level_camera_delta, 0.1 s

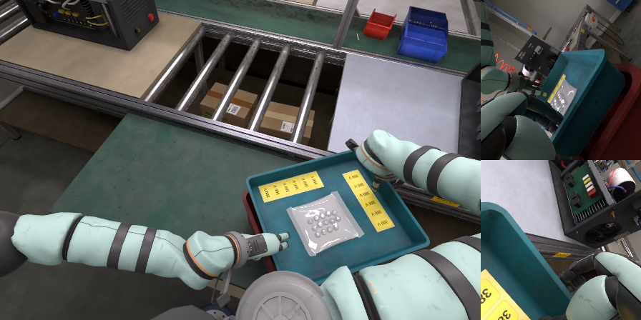R 380 588 308, 4 99 -13, 96 0 29, 34, tips 12 16 105, 18 62 106, 4 63 106. L 78 587 157, 25 92 29, -92 32 -21, 34, tips 13 -16 104, 18 -63 105, 4 -63 105. Camera 774, 1 84 55, 100 -2 0

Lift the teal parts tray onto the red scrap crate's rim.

R499493501500500500499t501499500i500500500m501500500 L498494499500500500501t500500500i500501500m500500500
